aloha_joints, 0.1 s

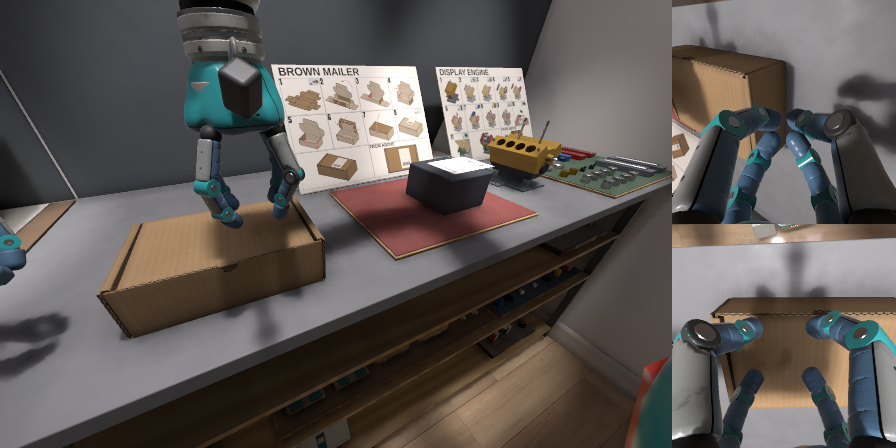R joints 100 46 -97 111 103 -67 47, 391 -117 129, -6 2 -100, 84 54 -4, 47, tips 0 -30 123, 31 0 123, 0 31 123, -33 0 123. L joints 51 40 -42 98 89 -80 -2, 447 97 102, -11 -56 -82, -57 72 -41, 11, tips 0 13 123, 12 0 122, 0 -12 123, -12 0 123. Torso joints 433. Base. Head -35 31. Camera 150 -52 248, 69 -49 -52, -58 -81 0
[0.892, 0.696, -0.739, 1.702, 1.547, -1.403, -0.042, 0.09, 0.000, 0.013, 0.123, 0.012, 0.000, 0.122, 0.000, -0.012, 0.123, -0.012, 0.000, 0.123, 1.751, 0.807, -1.694, 1.935, 1.789, -1.172, 0.813, 0.37, 0.000, -0.030, 0.123, 0.031, 0.000, 0.123, 0.000, 0.031, 0.123, -0.033, 0.000, 0.123, 0.433, 0.000, 0.000, 0.000, -0.619, 0.550]

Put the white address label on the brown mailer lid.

[0.894, 0.696, -0.738, 1.704, 1.547, -1.405, -0.039, 0.09, 0.000, 0.013, 0.123, 0.013, 0.000, 0.123, 0.000, -0.013, 0.123, -0.012, 0.000, 0.123, 1.767, 0.970, -1.727, 2.025, 1.773, -1.173, 0.743, 0.33, 0.000, -0.027, 0.122, 0.028, 0.000, 0.123, 0.000, 0.027, 0.123, -0.029, 0.000, 0.123, 0.431, 0.000, 0.000, 0.001, -0.616, 0.550]
